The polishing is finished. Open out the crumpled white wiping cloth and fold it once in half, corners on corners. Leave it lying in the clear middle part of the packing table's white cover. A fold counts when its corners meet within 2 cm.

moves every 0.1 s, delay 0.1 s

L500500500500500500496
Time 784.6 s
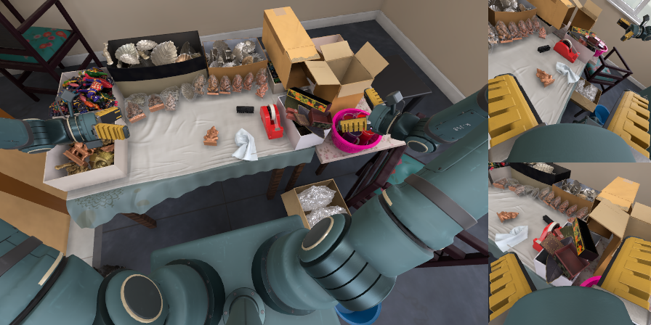C563 R585629357436529571564469570087e598538292 L420625343585527545552468421087e397544274

R496502498501500499500 L505502501500500501500
R490506494503499497500 L512505503501501504486
R480512489506498495500 L523509506501502508500
R472518484509498493500 L533513508501502511485
R466522480511498492500 L541516509502503513500
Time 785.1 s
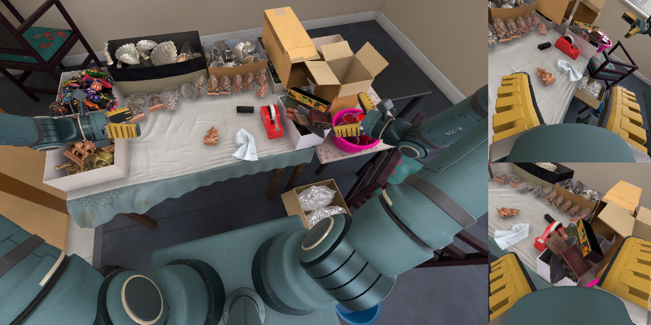C563 R579632354436528572561461569087e598539293 L427627345583533544553473420070e399543275

R463523479512497491500 L544517510502503514488
R462524479512497491500 L544517511502503515500
R462525479512497490500 L545517511502503515489
R463526480513497490500 L545518511503503515500
R464528482513496489484 L545519510503503515489
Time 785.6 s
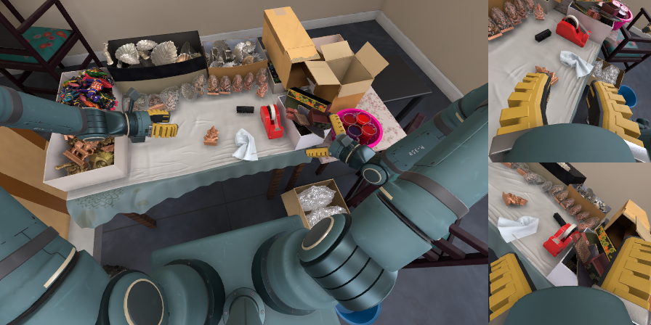C563 R560644344438522575550438561087e602548300 L449636350575552541553489416044e407541282

R465530485514496489500 L544521510502503514500
R468529488514497489470 L543522510500503513492
R470530489514497489500 L543523510499505513500
R472531492514497488481 L542524510497507512492
R474532494515496488500 L541526510496507511500
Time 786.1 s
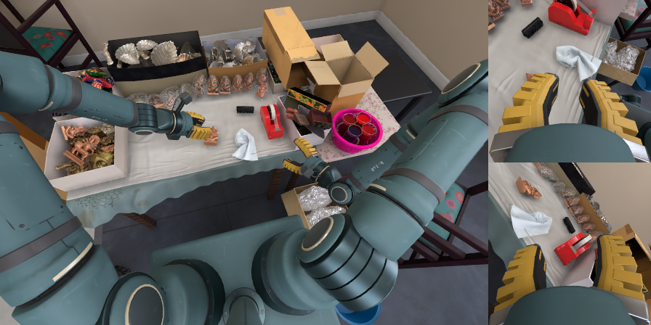C563 R543660337437516576533417545054e606573313 L472648355564568536547503412024e417545293

R475531495515496488484 L540527510495507510492
R477529497514497489500 L539527509495508510500
R480527499514497489500 L539527509496508510493
R482527502512497490500 L539527509496507511500
R483527505509498492500 L539527509495507511496
